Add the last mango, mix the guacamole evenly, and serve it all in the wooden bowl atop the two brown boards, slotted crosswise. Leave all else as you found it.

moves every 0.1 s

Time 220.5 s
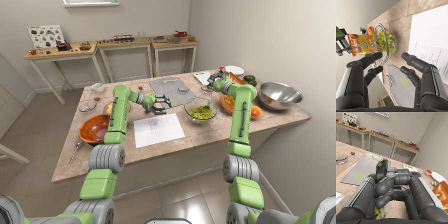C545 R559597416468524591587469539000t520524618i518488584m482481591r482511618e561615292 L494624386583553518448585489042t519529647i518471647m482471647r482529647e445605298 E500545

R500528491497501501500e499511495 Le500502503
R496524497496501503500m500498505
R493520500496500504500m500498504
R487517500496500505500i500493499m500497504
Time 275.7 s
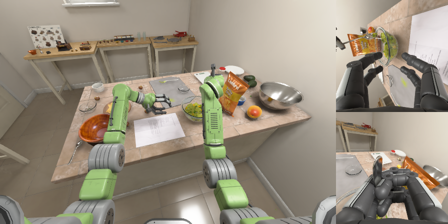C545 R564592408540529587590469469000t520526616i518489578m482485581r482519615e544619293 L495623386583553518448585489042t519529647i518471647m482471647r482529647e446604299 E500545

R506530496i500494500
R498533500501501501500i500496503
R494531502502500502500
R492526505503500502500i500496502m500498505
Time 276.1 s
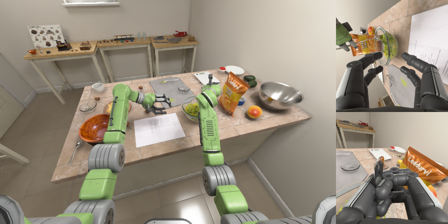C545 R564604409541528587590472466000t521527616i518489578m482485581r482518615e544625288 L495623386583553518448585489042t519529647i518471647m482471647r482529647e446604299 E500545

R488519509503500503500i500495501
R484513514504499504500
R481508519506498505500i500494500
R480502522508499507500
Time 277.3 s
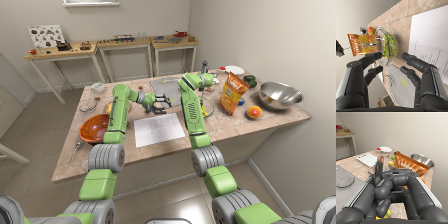C545 R559589406566530569575478437000t521527616i518489578m482485580r482518615e533612301 L495623386583553518448585489042t519529647i518471647m482471647r482529647e446604299 E500545

R502504477492507499500i500496503m500498506
R500502492
Ri500495502
Ri500495501
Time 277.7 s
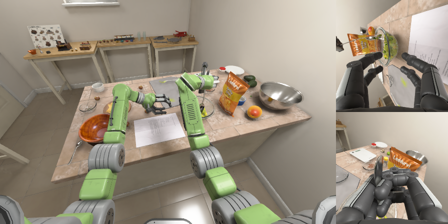C545 R559590402569533564572475436000t520526616i518489578m482485580r482519615e532612299 L495623386583553518448585489042t519529647i518471647m482471647r482529647e446604299 E500545

hold
Ri500495500
R501499499
R502500499
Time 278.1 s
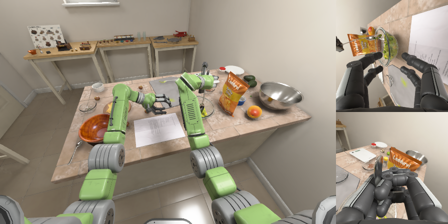C545 R560590402569533564572475435000t520526616i518489578m482485580r482519615e532612300 L495623386583553518448585489042t519529647i518471647m482471647r482529647e446604299 E500545

hold
Ri500497504
hold
hold
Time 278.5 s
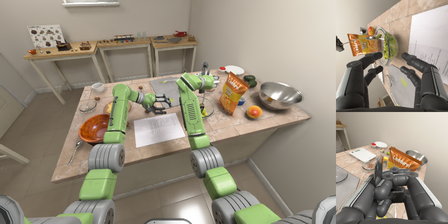C545 R560590402569533564572475435000t521527616i518488578m482485580r482519615e532612299 L495623386583553518448585489042t519529647i518471647m482471647r482529647e446604299 E500545

Ri500496503
hold
Ri500495502
R500499499
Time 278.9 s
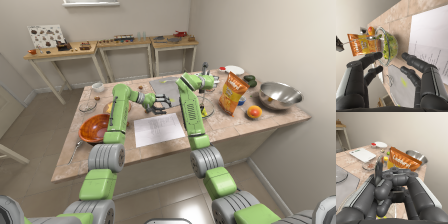C545 R560590402569533564572475435000t521526616i518489578m482485580r482519615e532612300 L495623386583553518448585489042t519529647i518471647m482471647r482529647e446604299 E500545

hold
hold
hold
hold
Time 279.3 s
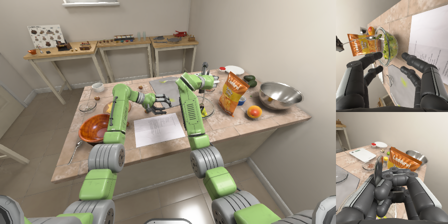C545 R560590402569533564572475435000t520526616i518488578m482485580r482519615e532612300 L495623386583553518448585489042t519529647i518471647m482471647r482529647e446604299 E500545

hold
hold
hold
hold
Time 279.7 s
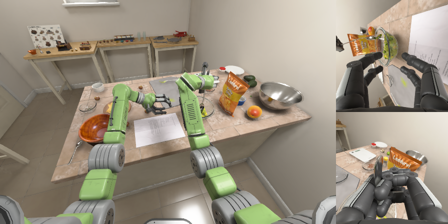C545 R560590402569533564572475435000t521526616i518488577m482485580r482519615e532612300 L495623386583553518448585489042t519529647i518471647m482471647r482529647e446604299 E500545

hold
hold
hold
hold
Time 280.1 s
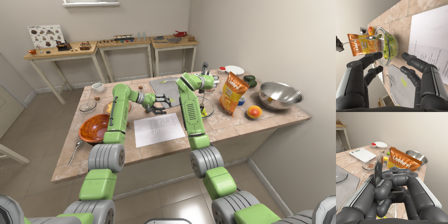C545 R560590402569533564572475435000t520526616i518488578m482485580r482519615e532612300 L495623386583553518448585489042t519529647i518471647m482471647r482529647e446604299 E500545

hold
hold
hold
hold
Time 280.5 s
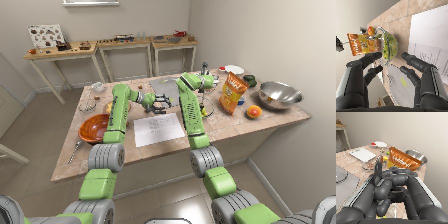C545 R560590402569533564572475435000t520526616i518488578m482485580r482519615e532612300 L495623386583553518448585489042t519529647i518471647m482471647r482529647e446604299 E500545

hold
hold
hold
hold
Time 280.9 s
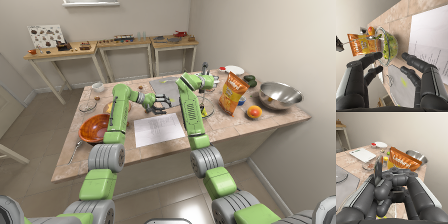C545 R560590402569533564572475435000t521526616i518488577m482485580r482519615e532612300 L495623386583553518448585489042t519529647i518471647m482471647r482529647e446604299 E500545

hold
hold
hold
hold
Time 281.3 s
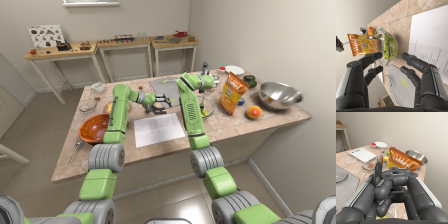C545 R560590402569533564572475435000t520526616i518488578m482485580r482519615e532612300 L495623386583553518448585489042t519529647i518471647m482471647r482529647e446604299 E500545

hold
hold
hold
hold
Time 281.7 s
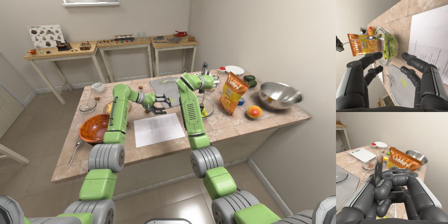C545 R560590402569533564572475435000t520526616i518488578m482485580r482519615e532612300 L495623386583553518448585489042t519529647i518471647m482471647r482529647e446604299 E500545

hold
hold
hold
hold
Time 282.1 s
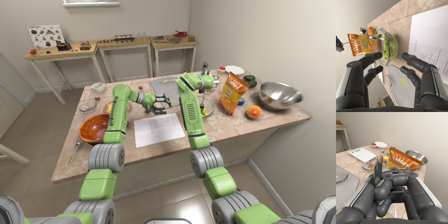C545 R560590402569533564572475435000t521526616i518488577m482485580r482519615e532612300 L495623386583553518448585489042t519529647i518471647m482471647r482529647e446604299 E500545

hold
hold
hold
hold
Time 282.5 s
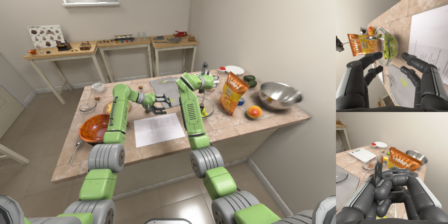C545 R560590402569533564572475435000t520526616i518488578m482485580r482519615e532612300 L495623386583553518448585489042t519529647i518471647m482471647r482529647e446604299 E500545

hold
hold
hold
hold
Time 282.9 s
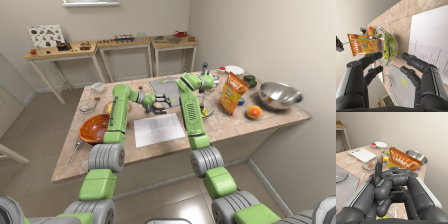C545 R560590402569533564572475435000t520526616i518488578m482485580r482519615e532612300 L495623386583553518448585489042t519529647i518471647m482471647r482529647e446604299 E500545

hold
hold
hold
hold
hold
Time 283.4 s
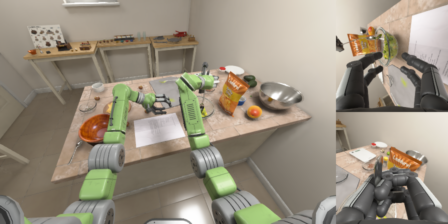C545 R560590402569533564572475435000t521526616i518488577m482485580r482519615e532612300 L495623386583553518448585489042t519529647i518471647m482471647r482529647e446604299 E500545

hold
hold
hold
hold
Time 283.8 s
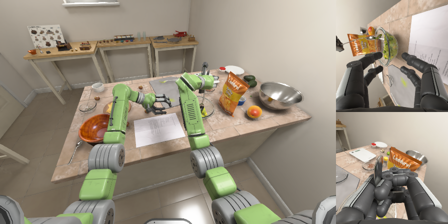C545 R560590402569533564572475435000t521526616i518488577m482485580r482519615e532612300 L495623386583553518448585489042t519529647i518471647m482471647r482529647e446604299 E500545

hold
hold
hold
hold
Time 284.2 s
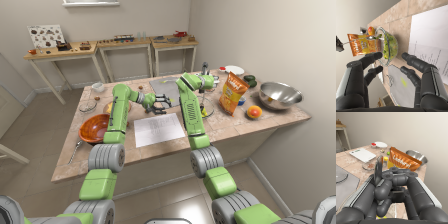C545 R560590402569533564572475435000t520526616i518488578m482485580r482519615e532612300 L495623386583553518448585489042t519529647i518471647m482471647r482529647e446604299 E500545

hold
hold
hold
hold
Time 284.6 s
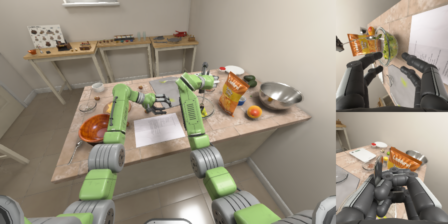C545 R560590402569533564572475435000t521526616i518488578m482485580r482519615e532612300 L495623386583553518448585489042t519529647i518471647m482471647r482529647e446604299 E500545

hold
hold
hold
hold
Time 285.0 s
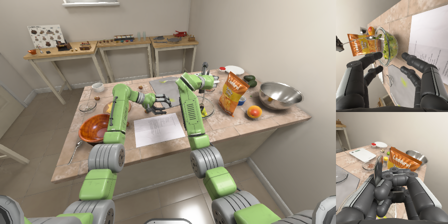C545 R560590402569533564572475435000t521526616i518488577m482485580r482519615e532612300 L495623386583553518448585489042t519529647i518471647m482471647r482529647e446604299 E500545

hold
hold
hold
hold
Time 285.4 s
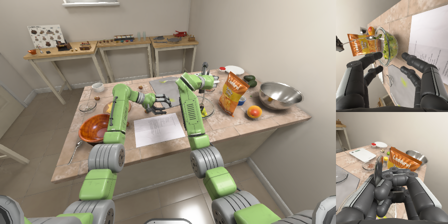C545 R560590402569533564572475435000t520526616i518488578m482485580r482519615e532612300 L495623386583553518448585489042t519529647i518471647m482471647r482529647e446604299 E500545

hold
hold
hold
hold
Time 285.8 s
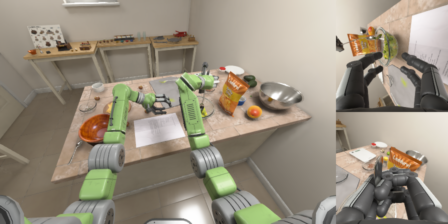C545 R560590402569533564572475435000t521526616i518488578m482485580r482519615e532612300 L495623386583553518448585489042t519529647i518471647m482471647r482529647e446604299 E500545

hold
hold
hold
hold
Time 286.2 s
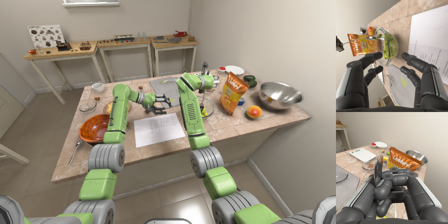C545 R560590402569533564572475435000t521526616i518488577m482485580r482519615e532612300 L495623386583553518448585489042t519529647i518471647m482471647r482529647e446604299 E500545

hold
hold
hold
hold
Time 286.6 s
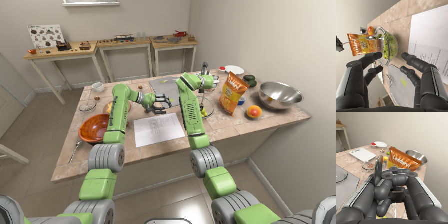C545 R560590402569533564572475435000t520526616i518488578m482485580r482519615e532612300 L495623386583553518448585489042t519529647i518471647m482471647r482529647e446604299 E500545

hold
hold
hold
hold
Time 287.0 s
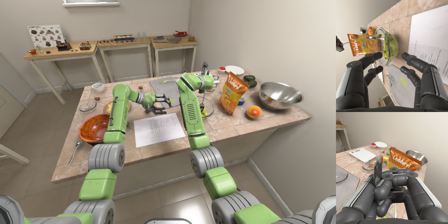C545 R560590402569533564572475435000t520526616i518488577m482485581r482519615e532612300 L495623386583553518448585489042t519529647i518471647m482471647r482529647e446604299 E500545

hold
hold
hold
hold
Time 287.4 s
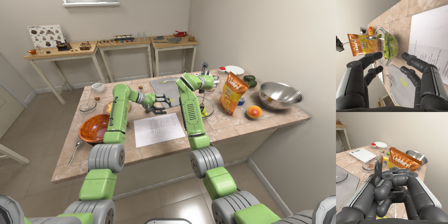C545 R560590402569532564572474435000t521526616i518488577m482485581r482519615e532612299 L495623386583553518448585489042t519529647i518471647m482471647r482529647e446604299 E500545

hold
hold
hold
hold
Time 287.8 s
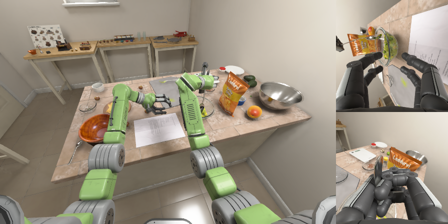C545 R560590402569532564572474435000t520526616i518488577m482485581r482519615e532612299 L495623386583553518448585489042t519529647i518471647m482471647r482529647e446604299 E500545

hold
hold
hold
hold
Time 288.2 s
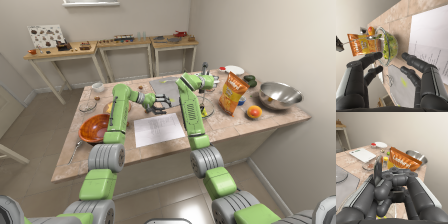C545 R560590402569532564572474435000t520526616i518488577m482485581r482519615e532612299 L495623386583553518448585489042t519529647i518471647m482471647r482529647e446604299 E500545

hold
hold
hold
hold
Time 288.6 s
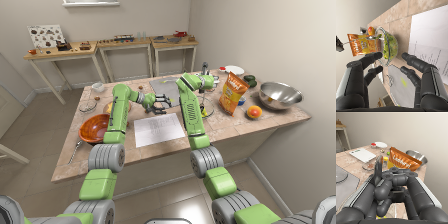C545 R560590402569532564572474435000t521526616i518488577m482485581r482519615e532612299 L495623386583553518448585489042t519529647i518471647m482471647r482529647e446604299 E500545

hold
hold
hold
hold
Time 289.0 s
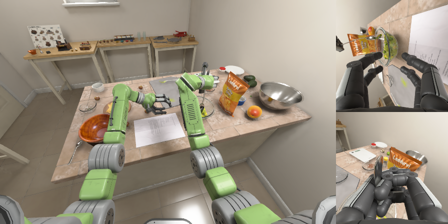C545 R560590402569532564572474435000t520526616i518488577m482485581r482519615e532612299 L495623386583553518448585489042t519529647i518471647m482471647r482529647e446604299 E500545

hold
hold
hold
hold
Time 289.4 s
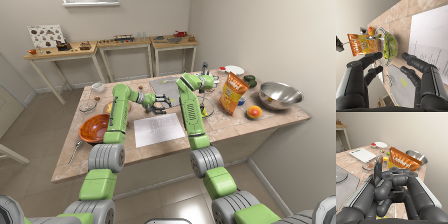C545 R560590402569532564572474435000t520526616i518488577m482485581r482519615e532612299 L495623386583553518448585489042t519529647i518471647m482471647r482529647e446604299 E500545

hold
hold
hold
hold
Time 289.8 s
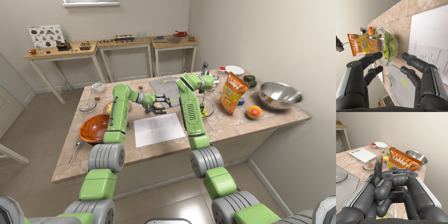C545 R560590402569532564572474435000t521526616i518488577m482485581r482519615e532612299 L495623386583553518448585489042t519529647i518471647m482471647r482529647e446604299 E500545

hold
hold
hold
hold
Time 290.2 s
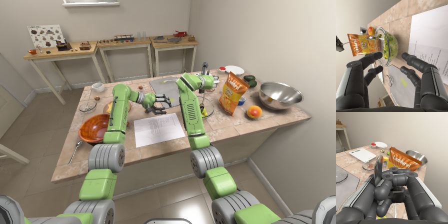C545 R560590402569532564572474435000t520526616i518488577m482485581r482519615e532612299 L495623386583553518448585489042t519529647i518471647m482471647r482529647e446604299 E500545

hold
hold
hold
R505512495498503499500
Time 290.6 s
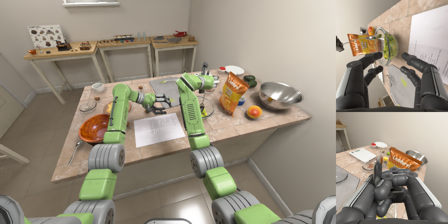C545 R560590402570532564572474435000t520526616i518488577m482485581r482519615e532613299 L495623386583553518448585489042t519529647i518471647m482471647r482529647e446604299 E500545

R509526493496505498500
R506532496498503498500
R500529500502501499500
R495526503503500500500i500497504
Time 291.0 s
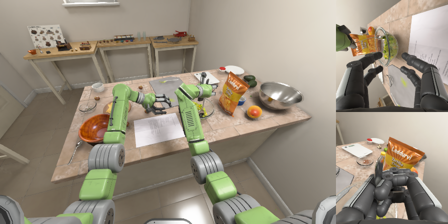C545 R561604402573531561568473432000t521526616i518489577m482485581r482519615e533618296 L495623386583553518448585489042t519529647i518471647m482471647r482529647e446604299 E500545

R493520507504499500500
R493515513505499500500i500497503
R494510518506499500500i500496503
R496505524509500500500
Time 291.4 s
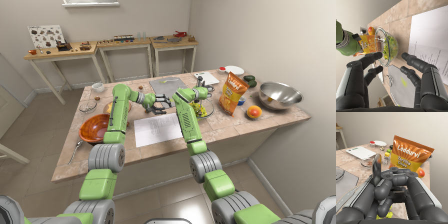C545 R559609408572527563569478431000t520526616i518488578m482487580r482520614e532618298 L495623387583553518448585489042t519529647i518471647m482471647r482529647e446604299 E500545

R498500529511500500500i500496502m500497504
R499490531509500500500i500497504m500496503
R500479528i500497505m500495502
R500466514m500495501
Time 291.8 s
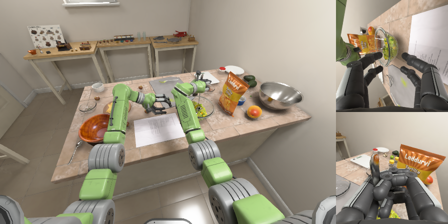C545 R558603420573522565568483429000t520525616i518487578m482489578r482520614e531611306 L495623386583553518448585489042t519529647i518471647m482471647r482529647e446604299 E500545

R500458499m500494500
R502458493505500500500i500497505m500494500
R503464495508500500500m500495500
R504478508510500500500
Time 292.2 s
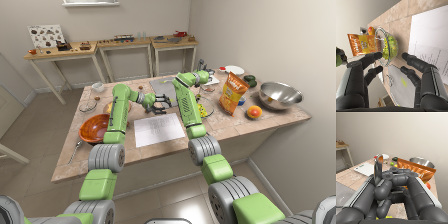C545 R559587420573516567569489428000t521526616i518488577m482485578r482519614e531606308 L495623386583553518448585489042t519529647i518471647m482471647r482529647e446604299 E500545

R504491521510500499500
R502505517507500499500
R498514505
R496517497502500500500
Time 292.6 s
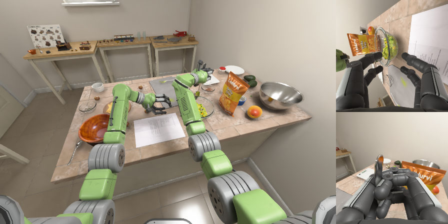C545 R559590425573510568568494427000t520526616i518488578m482485578r482519614e531604310 L495623386583553518448585489042t519529647i518471647m482471647r482529647e446604298 E500545

R496515495
R497517496502499500500
R497518498
R498519498499500500500
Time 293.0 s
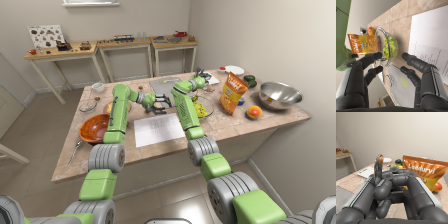C545 R557597425572509568569495428000t521526616i518488578m482485578r482519614e530610309 L495623386583553518448585489042t519529647i518471647m482471647r482529647e446604299 E500545

R499518498497500501500
R499518496496499501500
R500514495496500501500
R502513490496501501500
